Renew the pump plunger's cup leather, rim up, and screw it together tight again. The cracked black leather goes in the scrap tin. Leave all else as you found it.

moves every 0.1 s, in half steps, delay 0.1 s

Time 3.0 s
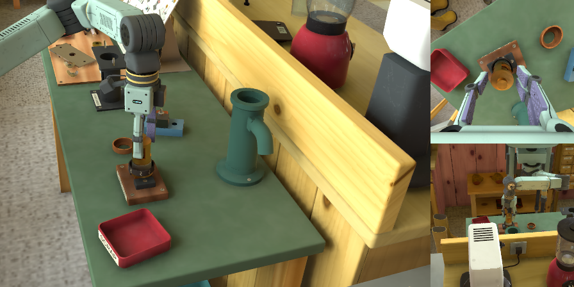C533 R473652476500600500509500600056e421607549

hold
hold
R500498500500500500460
R500500500500500500460
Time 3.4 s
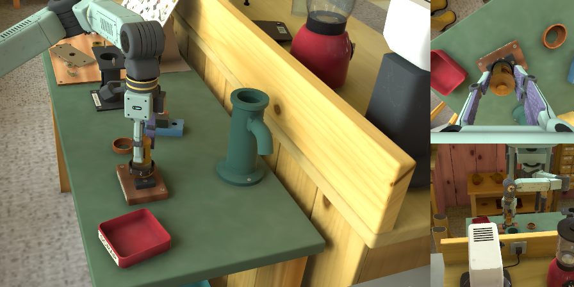C533 R473654476500600500510500600045e422608549

R500500500500500500460
R500500500500500500490
R500500500500500500490
R500500500500500500490
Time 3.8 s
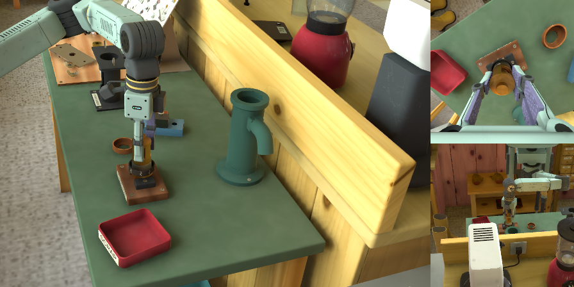C533 R473654476500600500510500600039e422607549

hold
hold
R500500500498498500500
R500500500498494500500
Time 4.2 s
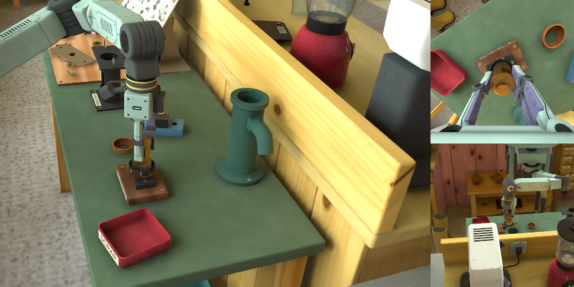C533 R473654476500600501510499600038e422607549

R500500500498490500500
R500500500498486500500
R500500500498480500500
R500500500498470500500
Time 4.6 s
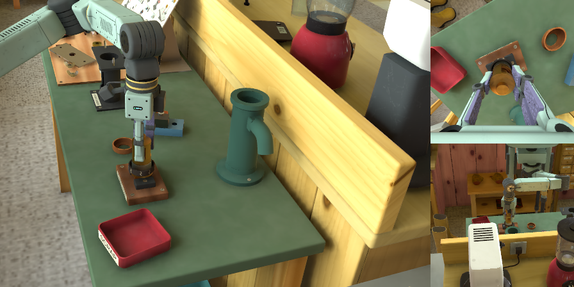C533 R473654476500600501502499600038e421606549

R500500500498460500500
R500500500498442500500
R500500500498424498500e496498503
R500500500500406498500
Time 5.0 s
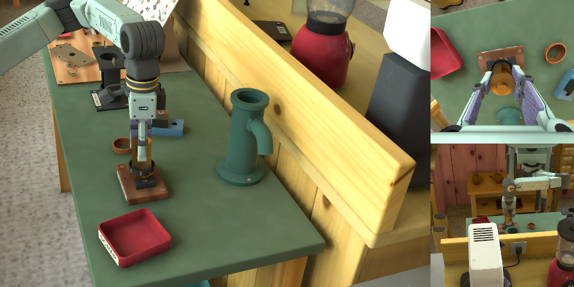C533 R473654476500600501467499594038e420604548

R500500500500392498500e501506504
R500500500500388498500e498502502
R500500500500384498500e501510504
R500500500500384498500e496498503
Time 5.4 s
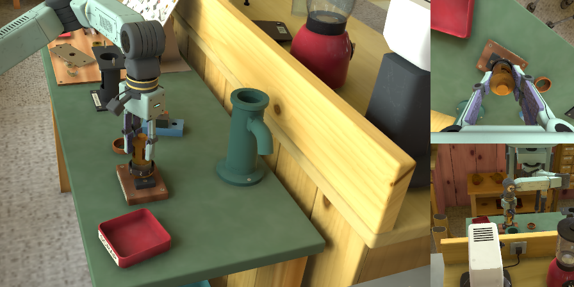C533 R473654476499600500411499545038e420604548

R500500500500386498500e500504502
R500500500502388498500
R500500500502386498500e498498500
R500500500502386498500e498498500
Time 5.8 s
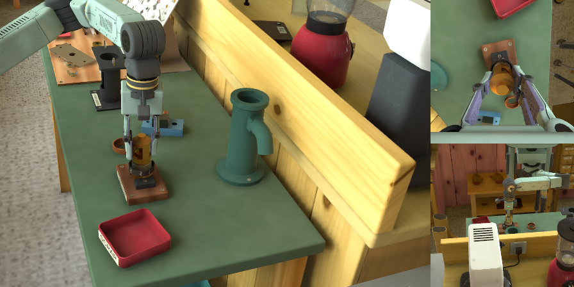C533 R473653476499600500407499464038e420604549

R500500500502386500500e502504500
R500500500502388500500e500496498
R500500500502386500500e502500500
R500500500502386500500e500494498
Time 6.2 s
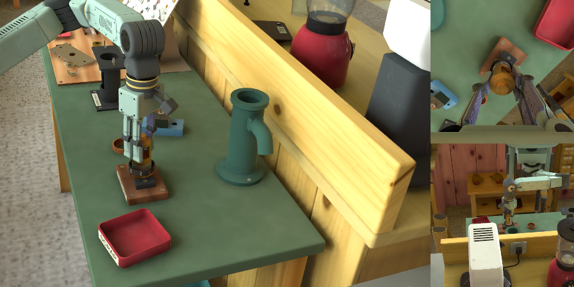C533 R473653476500600499462499407038e420604549

R500500500502384500500e504502497
R500500500502384502500e501496496
R500500500502388502500e503500495
R500500500502388502500e501494496
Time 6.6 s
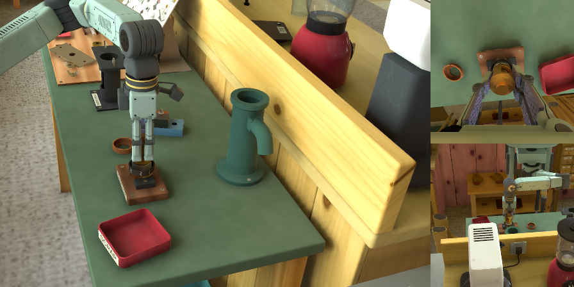C533 R473653476501600499544499410038e420604549

R500500500502388502500e506502497
R500500500502386502500e503496495
R500500500500386502500
R500500500500398502500e499492496
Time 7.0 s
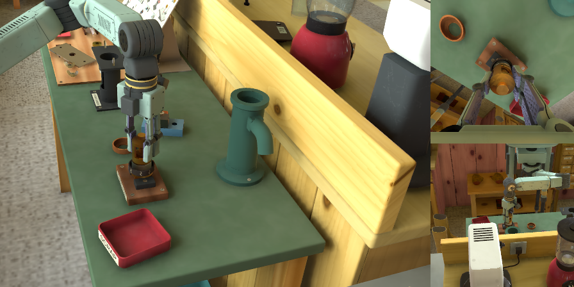C533 R473653476501600500595499470038e419602549

R500502500500418502500e506504497
R500502500500446502500
R500502500500472502513
R500502500500492502500
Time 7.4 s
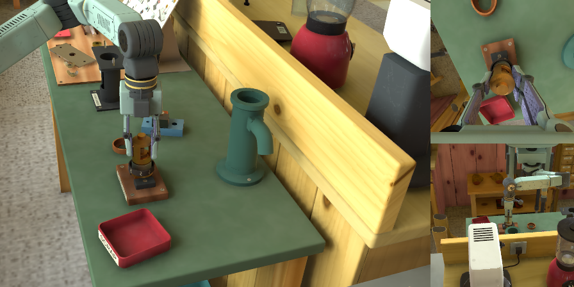C533 R473653476501600500598499521038e419602549

R500500500500514502500
R500500500500550502500
R500500500500582502500
R500500500500602500500e517542505
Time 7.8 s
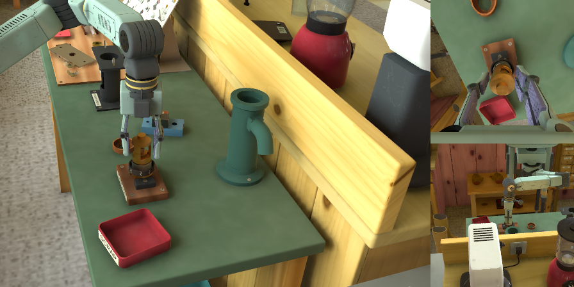C533 R473653476500600500600500499051e421605549

R500500500500610500500
R500500500500614500500
R500500500500612500500e506514501
R500500500500616500500e502508502
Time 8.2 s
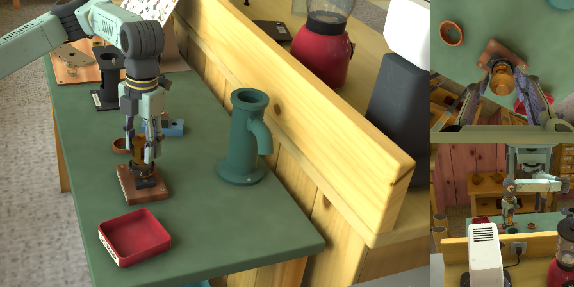C533 R473653476500600500569500428051e424612549

R500500500500614500500e502504500
R500500500500614500500e500496498
R500500500500612500500
R500500500500616500500e498496500
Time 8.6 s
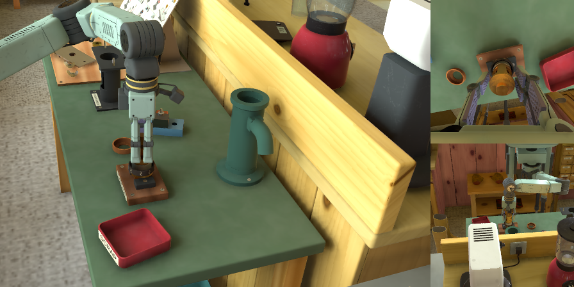C533 R473653476500600500494500400051e424613549

R500502500500614500500
R500500500500612500500e498496500
R500500500500612500500e498496500
R500498502500614500500e500500500
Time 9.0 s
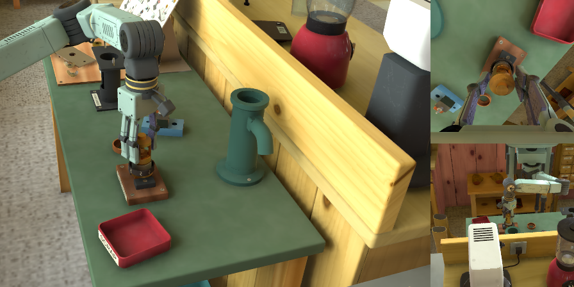C533 R473654476500600500422500437051e424612549

R500500500500612500500e500500500
R500500500500612500500e502504500
R500500500500616500500e498492498
R500500500500614500500
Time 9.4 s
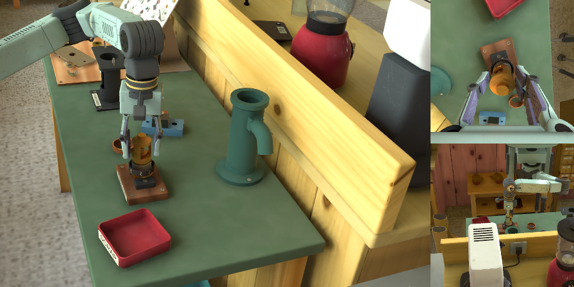C533 R473653476500600500401500514051e424612549

R500500500500614500500e498496500
R500500498500612502500e500498500
R500500500500614500500e500500500
R500500500500608500500e498496500
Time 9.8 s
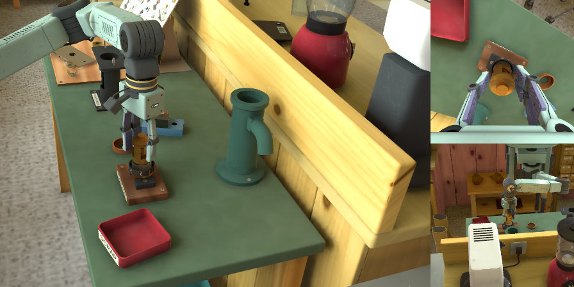C533 R473653476500600500443500582051e424612549

R500500500500592500500
R500500500500556500500
hold
hold
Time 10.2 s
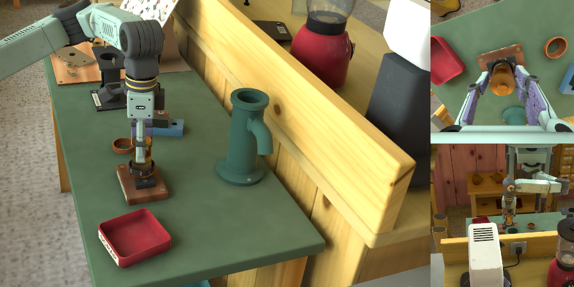C533 R473653476500600500494500600051e424613550

hold
R500500500500498500477
R500500500500494500500
R500500500500476500500
R500500500500452500500
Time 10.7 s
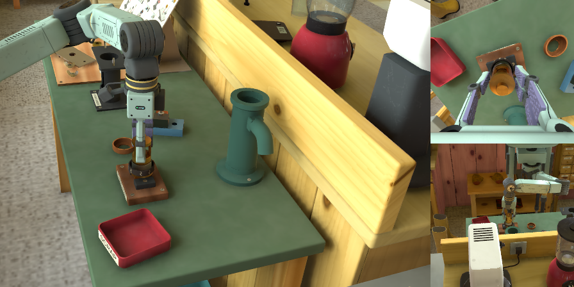C533 R473653476500600500490500600043e424613549

R500498500500424500500
R500498502500404500500
R500498502500394500500e481456495
R500498502500392500500
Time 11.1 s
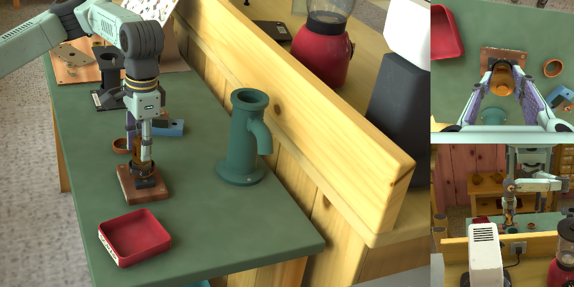C533 R473653476500600500437500578039e421606549

R500498502500394500500e493484497
R500498502500390500500e498492498
R500498502500390500500e504506499
R500498502500392500500e500500500
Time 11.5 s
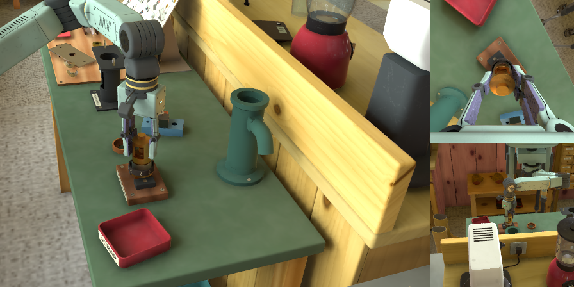C533 R473653476500600500401500511039e420604549

R500498502500392502500e504506499
R498500502500392502500e500496498
R498500500500390502500e500500500
R498500500500390502500e500498498
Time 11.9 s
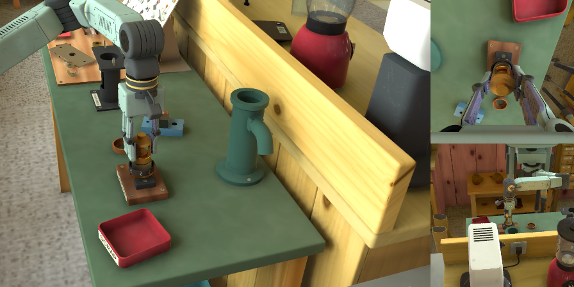C533 R473653476500600500421500438039e420604549

R498500500500392502500e504506499
R498500500500392502500e502502500
R498500500500392502500e498494498
R498500500500390502500e500500500
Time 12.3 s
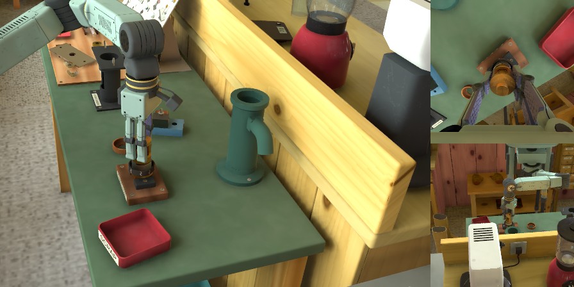C533 R473653476500600500489500401039e420603549

R498500500500394500500e500500500
R498500500500394500500e504508501
R500500500500390500500e502502500
R500500500500390500500e502504500
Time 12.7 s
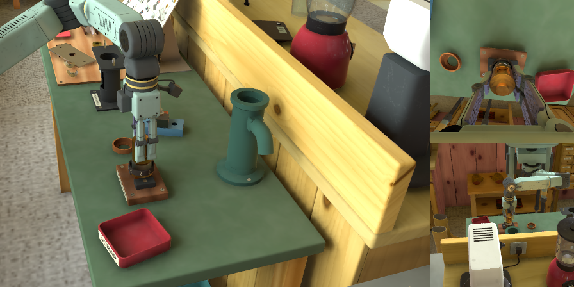C533 R473653476500600500562500422039e420604549

R500500500500392500500
R500500500500392500500e500500500
R500500500500404500500e502504502
R500500500500418500500
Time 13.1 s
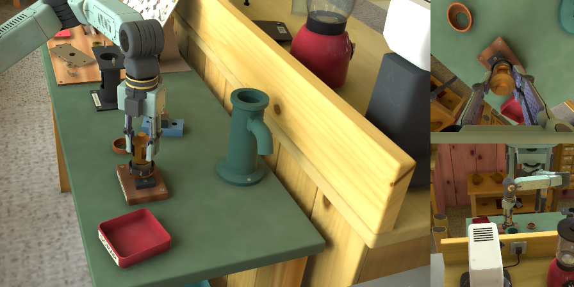C533 R473653476500600500599500487039e420604549

R500500500500442500500
R500500500500470500512
R500500500500492500500
R500500500500512500500
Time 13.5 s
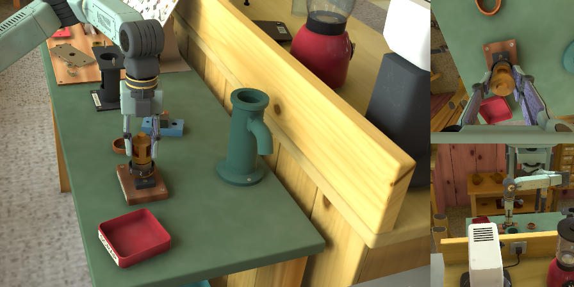C533 R473653476500600500597500523041e419601548

R500498500500546500500
R500500500500580500500
R500500500500602500500e519542505
R500500500500610500500
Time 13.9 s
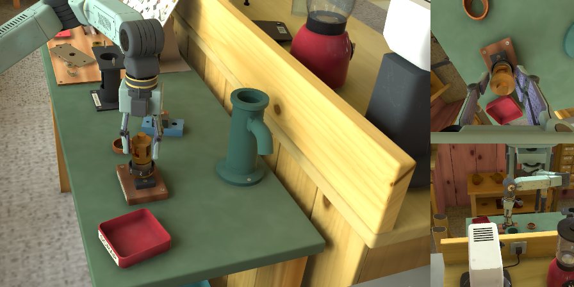C533 R473653476500600500598500483051e421606549

R500500500500612500500
R500500500500614500500
R500502500500616500500e504508499
R500502500500614500500
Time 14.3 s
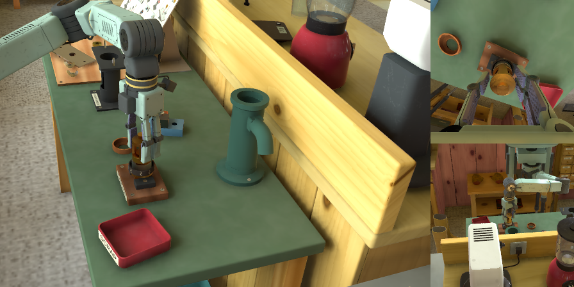C533 R472653476500600500555500416051e423612550

R500500500500614500500e498492498
R500500498500614500500
R500498500500612500500e500496498
R500500500500614500500e500498500
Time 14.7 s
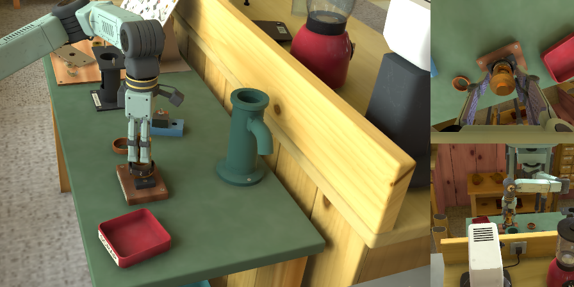C533 R472653476500600500475500403051e424612549

R502500502500614500500e500500500
R500500500500616500500e500500500
R500500500500612500500
R500500500500612500500e498494500
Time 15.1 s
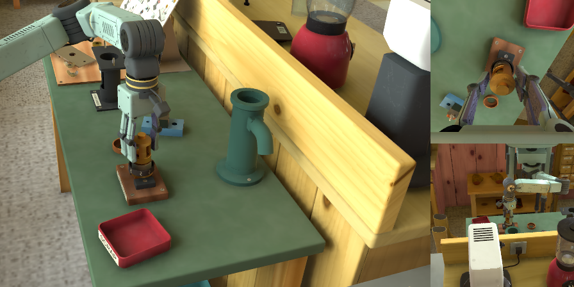C533 R473653476500600500412500453051e424613549

R500502500500612500500
R500500500500616500500e498492498
R500500498498614500500e498498500
R500498500500612500500e500502500
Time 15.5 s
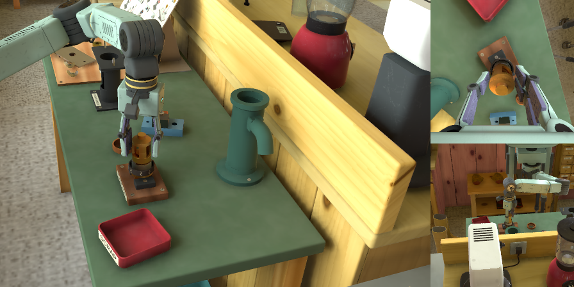C533 R473653476500600500405500532051e423612549

R500500500500614500500e500500500
R500500500500614500500
R500500500500608500500e496492501
R500500500500598500500
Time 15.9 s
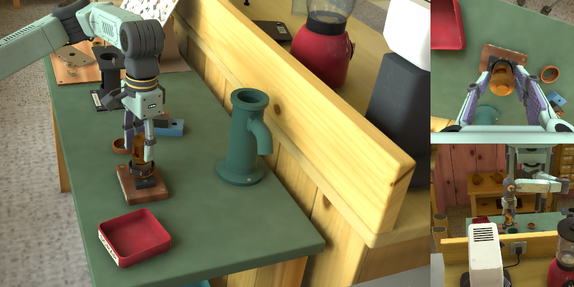C533 R472653476500600500459500591051e424612549

R500500502500558500500e500496498
R500500500500522500500
R500500500
R500500498500500500500
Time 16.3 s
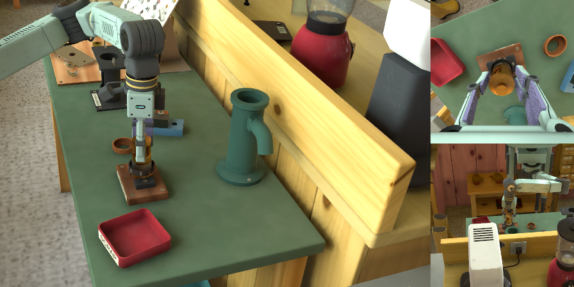C533 R473653476500600500494500600051e423612549

R500500500500500500477
R500500500500498500500
R500500500500492500500
R500500500500476500500
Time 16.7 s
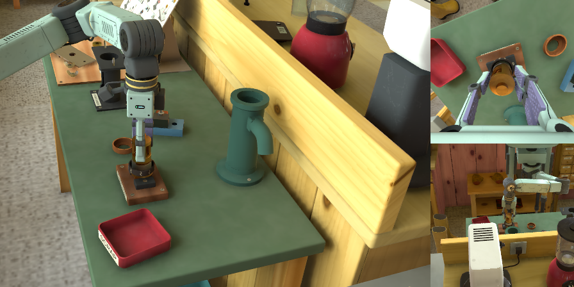C533 R473653476500600500493500600042e423612549

R500500502500454500500
R500500502500426502500
R500500502502404502500
R500500502502392500500
